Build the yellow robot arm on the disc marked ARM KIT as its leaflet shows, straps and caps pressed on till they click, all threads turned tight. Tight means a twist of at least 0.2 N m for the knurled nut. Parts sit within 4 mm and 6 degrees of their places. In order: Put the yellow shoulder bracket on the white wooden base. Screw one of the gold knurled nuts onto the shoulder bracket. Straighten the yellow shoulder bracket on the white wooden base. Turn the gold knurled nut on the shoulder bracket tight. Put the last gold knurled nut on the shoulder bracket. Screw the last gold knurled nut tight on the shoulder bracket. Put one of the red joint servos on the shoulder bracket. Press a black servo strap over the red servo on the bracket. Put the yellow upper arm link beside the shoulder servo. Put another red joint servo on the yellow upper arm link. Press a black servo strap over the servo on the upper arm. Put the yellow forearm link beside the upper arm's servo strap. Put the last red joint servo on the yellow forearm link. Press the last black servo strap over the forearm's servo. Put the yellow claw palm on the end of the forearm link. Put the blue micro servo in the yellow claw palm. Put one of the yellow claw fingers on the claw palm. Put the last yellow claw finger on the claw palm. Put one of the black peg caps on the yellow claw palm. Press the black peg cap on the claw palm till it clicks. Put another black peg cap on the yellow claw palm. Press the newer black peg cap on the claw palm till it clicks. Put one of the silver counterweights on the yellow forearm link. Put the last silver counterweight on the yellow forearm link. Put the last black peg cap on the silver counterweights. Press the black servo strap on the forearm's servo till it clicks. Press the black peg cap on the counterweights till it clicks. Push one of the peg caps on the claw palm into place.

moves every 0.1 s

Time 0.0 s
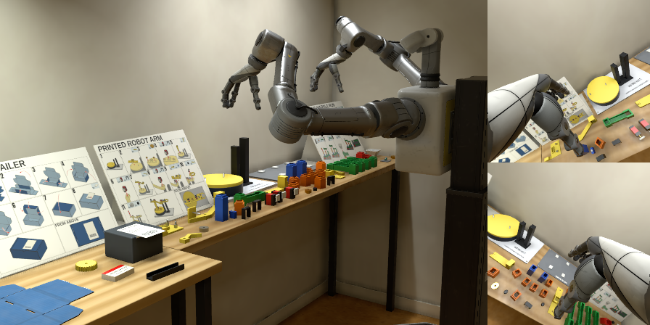C511 R580550890500600500418500558104t509490633i525612635m507613635r489613631e659520937 L498555793500600500581500442104t509510633i525388635m506387635r489387631e531557708

R502499500 L502499500
R502497500 L502497500
R501493500e499495500 L501492500e499494502
R501487500e499488501 L501486500e499487502
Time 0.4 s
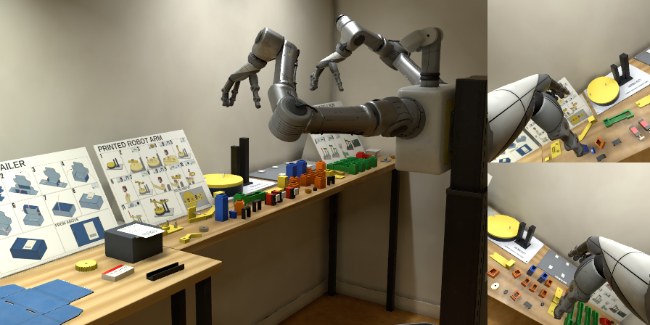C511 R579548890500600500418500558104t509490633i525612635m507613635r489613631e659519937 L498553794500600500581500442104t509510633i525388635m506387635r489387631e531556708

R502480500e499482501 L502480500e499482502
R503475500e499479500 L502475500e498479503
R502473500e499478499 L502472500e498477504
R501476501e499480500 L502475500e498479503
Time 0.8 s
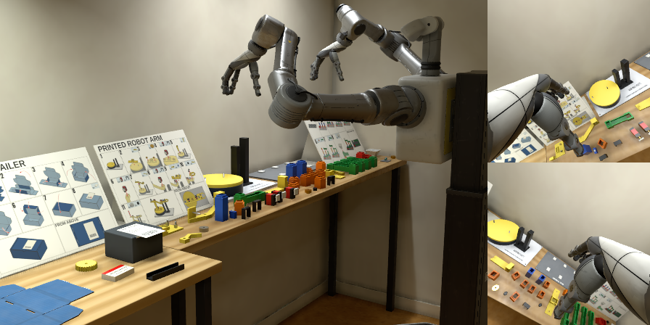C511 R580538890500600500418500558104t509490633i525612635m507613635r489613631e658509936 L498543793500600500581500442104t509510633i525388635m506387635r489387631e531547708

R501479501e499481500 L502478500e499481502
R502481500e499482501 L501480500e499482502
R502479500e499480500 L502478500e499480502
R502477500e499479500 L502477500e499479502
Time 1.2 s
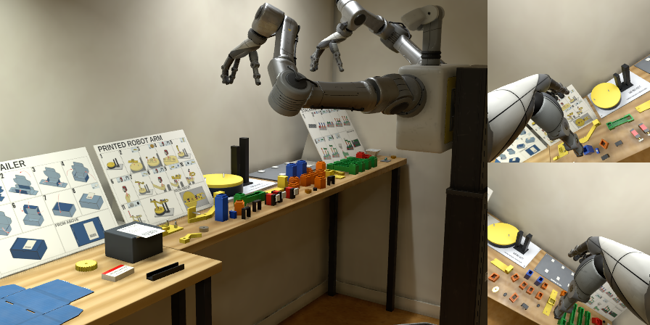C511 R579529890500600500418500558104t509490633i525612635m507613635r489613631e659501936 L498534793500600500581500442104t509510633i525388635m506387635r489387631e531538708

R502478500e499480500 L502478500e499480502
R502480500e499481500 L502479500e499481502
R502480500e499482501 L502480500e499482502
R502479500e499481501 L501479500e499481502
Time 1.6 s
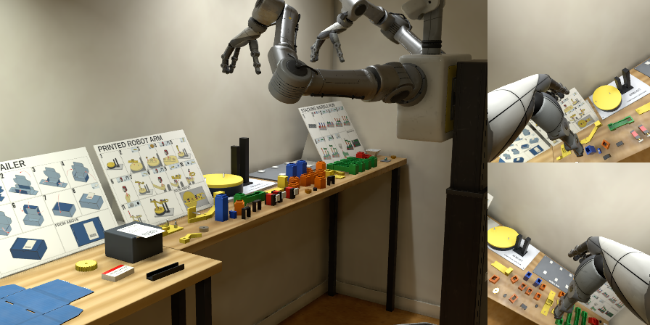C511 R580520890500600500418500558104t509490633i525612635m507613635r489613631e659492936 L498525793500600500581500442104t509510633i525388635m506387635r489387631e531529708

R501479500e499480500 L501478500e499480502
R501480500e499481500 L502479500e499481502
R502482500e499483501 L502482500e499483502
R502487500e499486502 L502487500e500486500
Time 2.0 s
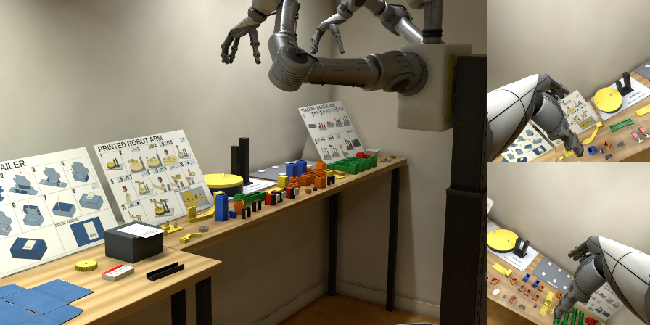C511 R580512890500600500418500558104t509490633i525612635m507613635r489613631e659483936 L498517793500600500581500442104t509510633i525388635m506387635r489387631e531520708

R502494500 L502493500
hold
hold
hold
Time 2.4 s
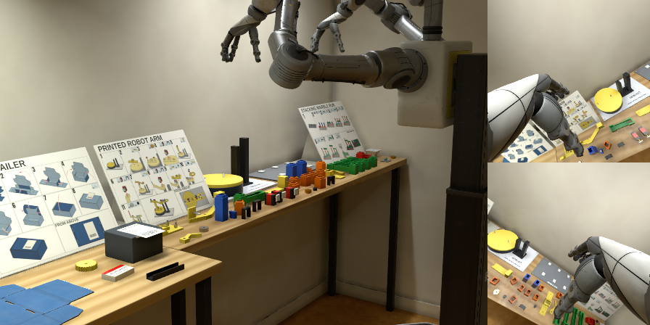C511 R579511890500600500418500558104t509490633i525612635m507613635r489613631e658481937 L498516793500600500581500442104t509510633i525388635m506387635r489387631e531518708

hold
hold
B504506500
B512518500
R498499499 B521530500
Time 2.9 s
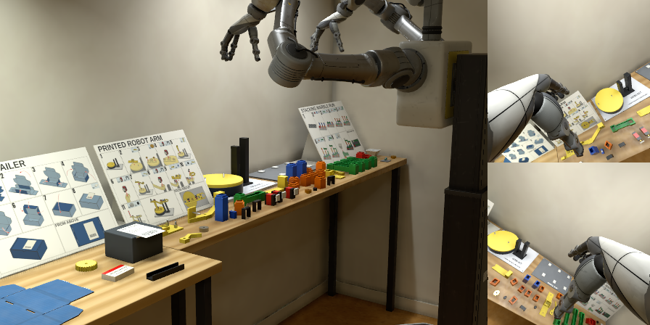C511 R578511889499600500418500558104t509490633i525612635m507613635r489613631e655481935 L496515793499600500581501442104t509510633i525388635m506387635r489387631e527518706

B526538500
B528541500
B526538500
B519529500
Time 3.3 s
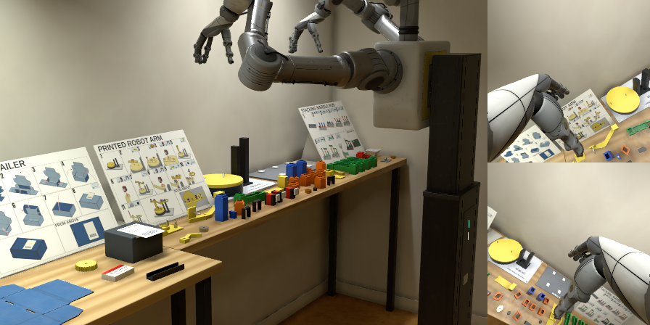C511 R555512881501600500418501558104t509490633i525612635m507613635r489613631e636481928 L473517785501600500581500442104t509510633i525388635m506387635r489387631e508518700

B510515500
hold
hold
hold
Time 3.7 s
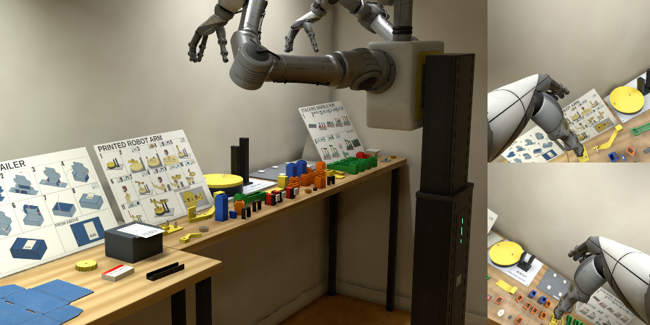C511 R554511881500600500418500558104t509490633i525612635m507613635r489613631e633481927 L472515784500600500581500442104t509510633i525388635m506387635r489387631e504518698

hold
hold
L498501498
hold
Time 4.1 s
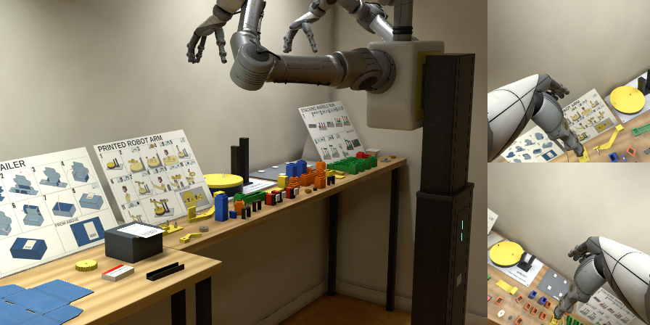C511 R552511880501600500418500558104t509490633i525612635m507613635r489613631e631481927 L470517783500600500581500442104t509510633i525388635m506387635r489387631e504518698

hold
hold
hold
R500500498499500500500
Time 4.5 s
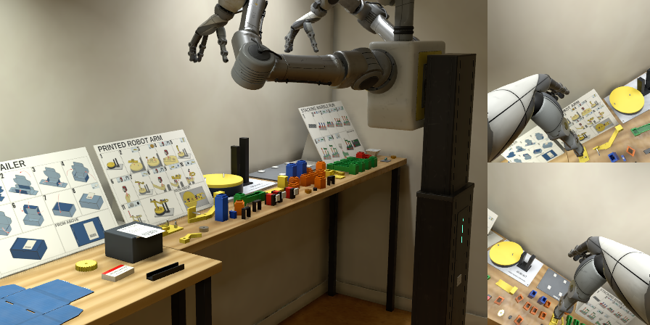C511 R553511880500600500418500558104t509490633i525612635m507613635r489613631e632481927 L471516784500600500581500442104t509510633i525388635m506387635r489387631e504518698

R500503494496500500500
R501507488492499500500
R502510480486498501500e500510504
R503513473480499501500e501513505
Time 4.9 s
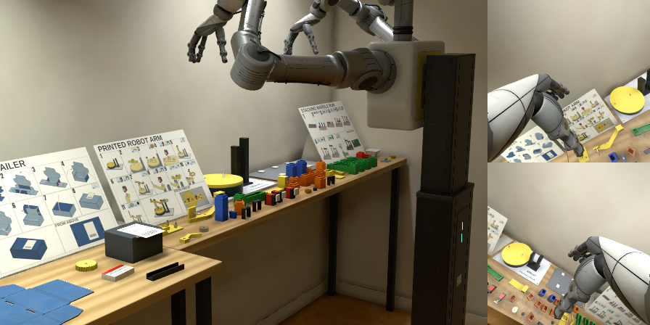C511 R552514874500599488418507556104t509490633i525612635m507613635r489613631e631483928 L471516783500600500581500442104t509510633i525388635m506387635r489387631e504518698

R504513466474500500500e501518507
R505510458467501499500e501522508
R507505453461503497500e502526509
R509497451455506494500e504530510
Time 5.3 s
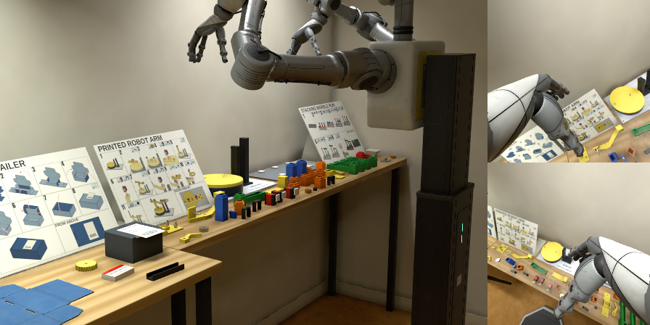C511 R554518855501584446419533549104t509490633i525612635m506613635r489613631e632491931 L471516784500600500581500442104t509510633i525388635m506387635r489387631e504518698

R510486452450510491500e506533510
R508474457445513487500e507537510
R503463469440516482500e510540510
R496455485436519477500e513542509
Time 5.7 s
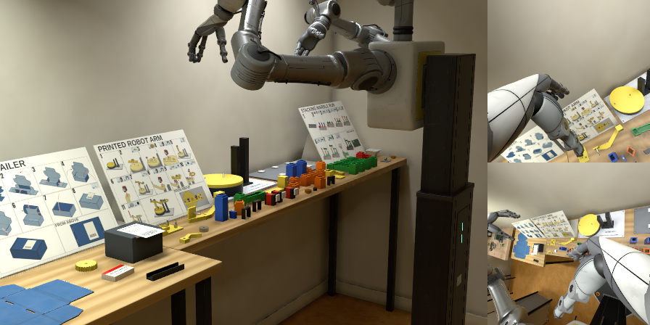C511 R556505834496521402437575519104t509490633i525612635m506613635r489613631e635505935 L471516783500600500581500442104t509510633i525388635m506387635r489387631e504518698

R488450503434522472500e515542508
R481450520434522469500e512542504
R475455535434521466500e510542503
R472467548433520464500e511539502
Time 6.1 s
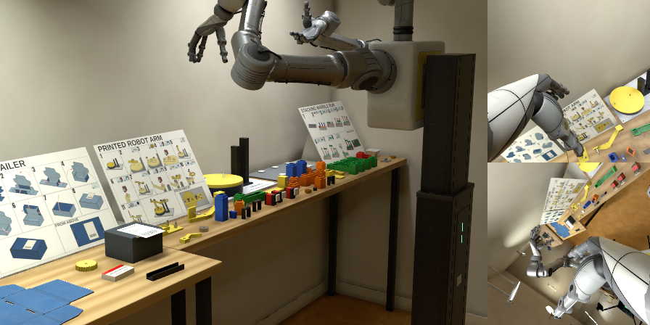C511 R546481842455444430471583452104t509490633i525612635m506613635r489613631e640520937 L471516784500600500581500442104t509510633i525388635m506387635r489387631e504518698

R469485559433519462500
R469508567434518460500
R472531569436518459500
R478552565438518458500
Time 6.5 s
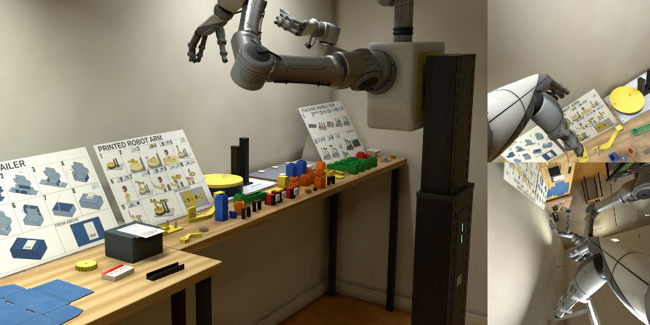C511 R530483873411454506483520403104t509490633i525612635m506613635r489613631e646533937 L471516784500600500581500442104t509510633i525388635m506387635r489387631e504518698

R487569557440519459500e512534495
R498581547444520459500e512535494
R509589535448520460500e514530494
R519590523453520461500e513525494
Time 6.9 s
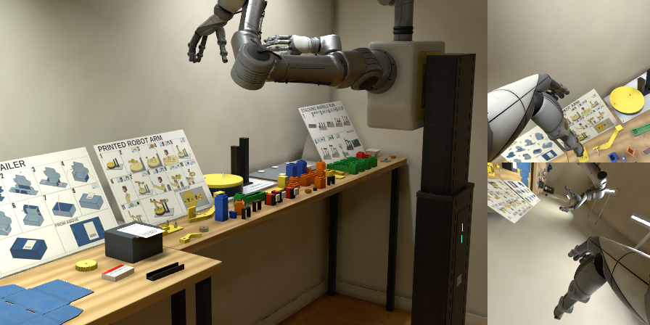C511 R528520895414533539450461423104t509490633i525612635m506613635r489613631e653546935 L471516784500600500581500442104t509510633i525388635m506387635r489387631e504518698

R528587512459520463500e513522494
R535580504464519465500e512518494
R539571498470518467500e511515495
R541561493475517469500e509512496
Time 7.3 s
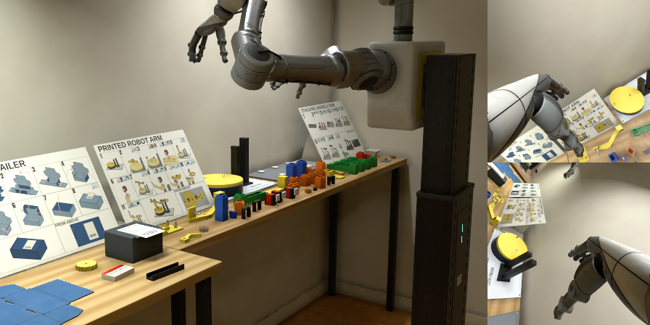C511 R543557897455586523414464465104t509490633i525612635m506613635r489613631e660555932 L471516784500600500581500442104t509510633i525388635m506387635r489387631e504518698

R540550491480515473500e508511496
R537539491485512477500e507509496
R532530492488510480500e505507497
R526522493491507485500e502504497
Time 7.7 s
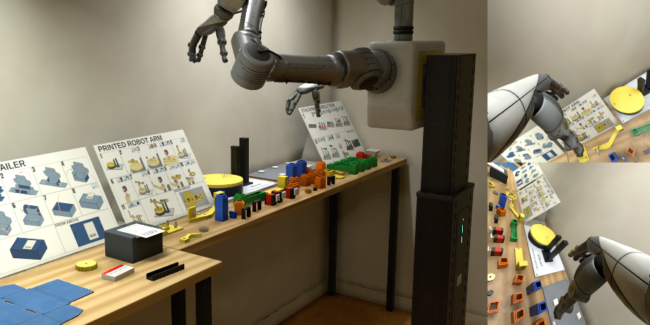C511 R560576893490599505401490488104t509490633i525612635m506613635r489613631e664560930 L471516784500600500581500442104t509510633i525388635m506387635r489387631e504518698

R518514495495505489500e502503500
R510507498498503494500e498501500
R504502499e498501500
hold
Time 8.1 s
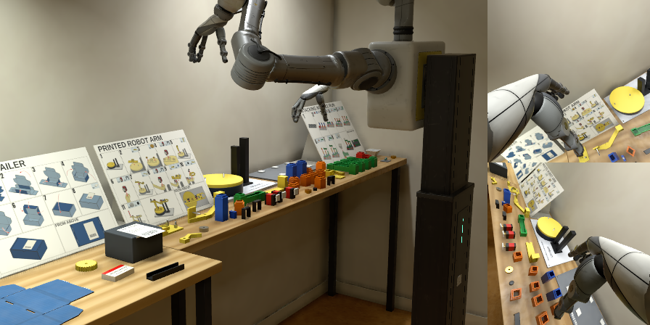C511 R565580891500600500400500494104t509490633i525612635m506613635r489613631e665561930 L471516784500600500581500442104t509510633i525388635m506387635r489387631e504518698

hold
hold
hold
R502498499
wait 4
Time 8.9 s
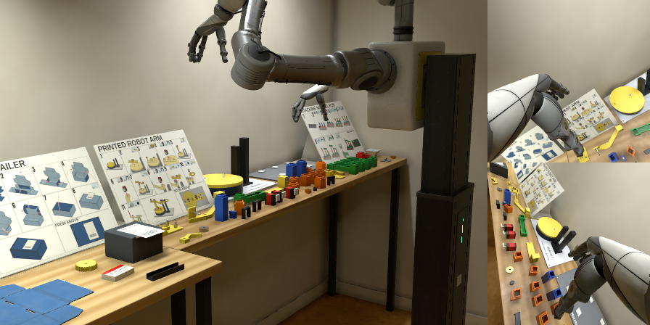C511 R565580891500600500400500493104t509490633i525612635m506613635r489613631e665561930 L471516784500600500581500442104t509510633i525388635m506387635r489387631e504518698

Rr499486501
Rr499458493
Ri501500500r500436464
Rr501451446
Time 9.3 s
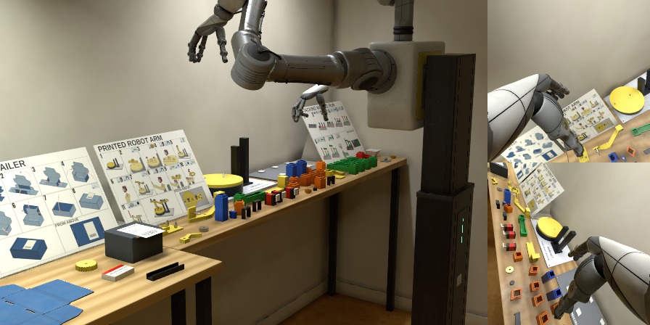C511 R565580891500600500400500493104t509490633i525612635m506613635r488553607e665561930 L471516784500600500581500442104t509510633i525388635m506387635r489387631e504518698

Rr502478456
hold
Rr501499493
Rt500503501i500499501m500499500r500501495
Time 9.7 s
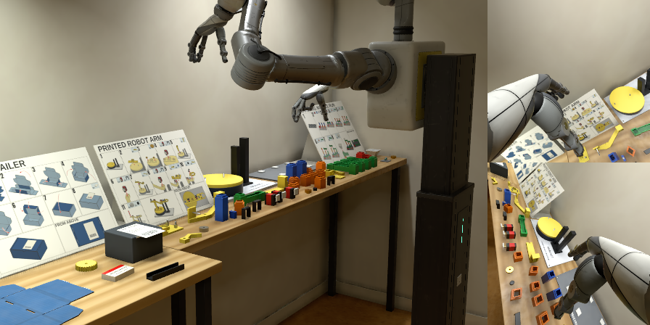C511 R565580891500600500400500493104t509490633i526612635m506613635r490543574e665561930 L471516784500600500581500442104t509510633i525388635m506387635r489387631e504518698

R503504503500502500500t501506501i500495501m500496500
R506511507501504500500t501509500i500492500m500492500
R511520514503507500500t502510500i500492500m500490500
R514529520505511500500t502509500i500494499m500490500
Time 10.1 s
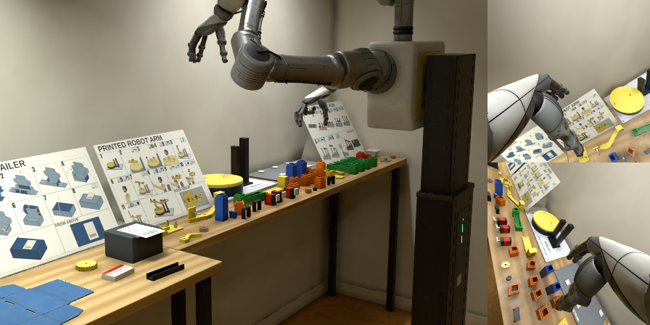C511 R568586896500600503400500502084t511502634i526602636m506603635r489544572e669563929 L471516784500600500581500442104t509510633i525388635m506387635r489387631e504518698

R518538525506515500500t502509500i500494499m500490500
R521545529507517499500t502510500i500492499m500490500
R522549532507519498500t502511500i500491500m500489500
R522550533508519498500t502510500i500490500m500489500
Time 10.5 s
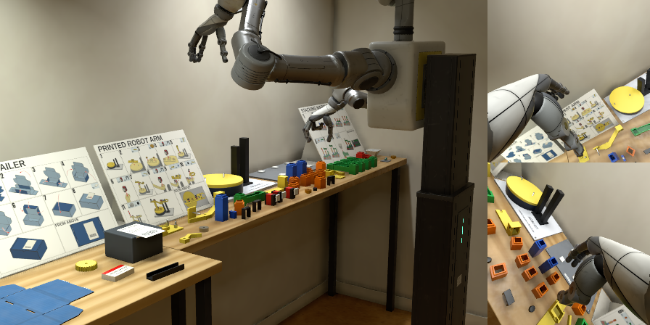C511 R576606909504599511404501527060t513514634i526591635m506589635r489544572e681572921 L471516784500600500581500442104t509510633i525388635m506387635r489387631e504518698

R521549532508518498500t501503500i500494500m500495500
R521547530507518497500t500502500i500495500m500495500
R518541527506516497500t500499500i500499500m500499500
R515535523506513498500t500511499i500495500m500494499r500500498
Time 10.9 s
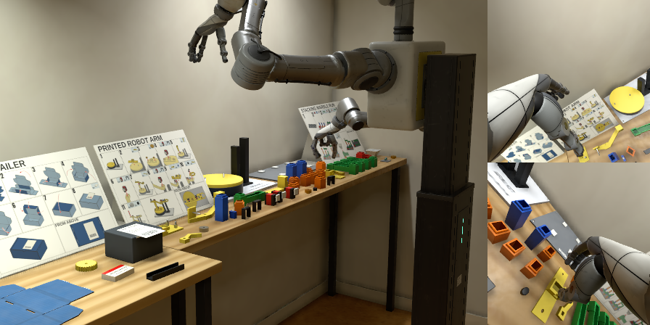C511 R585624922511598518413501550051t513517634i526585635m506584635r489544571e688581913 L471516784500600500581500442104t509510633i525388635m506387635r489387631e504518698

R512527517505510498500t500501500i500498500m500499500r500499500
R509521512503507498500t500504500i500497500m500497500
R505515507502505499500t499497500i500499500m500502500r500500501
R502511503
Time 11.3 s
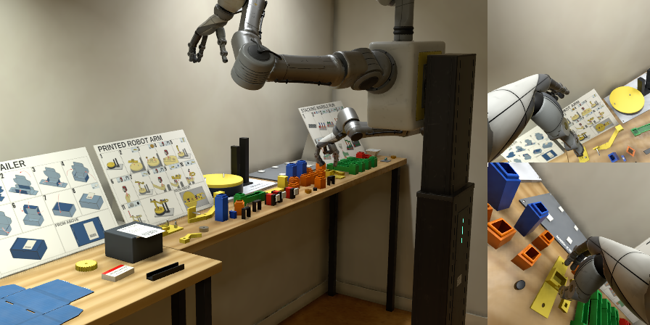C511 R588633927515597520419501558045t514521634i525582635m506582635r489543571e689586909 L471516784500600500581500442104t509510633i525388635m506387635r489387631e504518698

R501507501
R501505500
R501503500
R501502500
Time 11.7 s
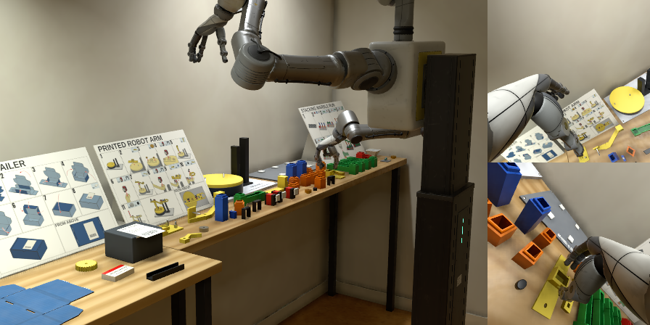C511 R588635927515597521419501558047t513519634i525582635m506583635r489543571e689587908 L471516784500600500581500442104t509510633i525388635m506387635r489387631e504518698

hold
hold
R501505499501501500500
R500511498501501501500
